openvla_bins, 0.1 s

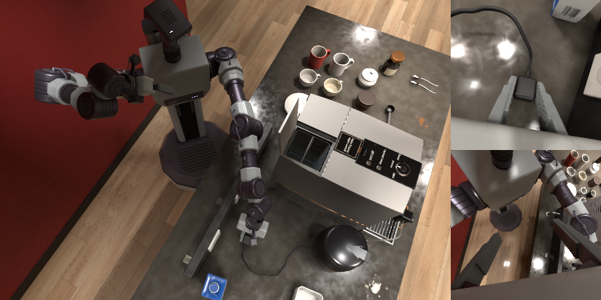R -232 -188 978, 33 -4 94, 94 -7 -33, 104. L 86 372 1195, -15 75 65, -94 -32 15, 35. Camera 1268, -1 -41 -91

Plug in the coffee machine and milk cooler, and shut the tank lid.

128 128 128 128 128 128 255 128 123 121 126 132 130 70
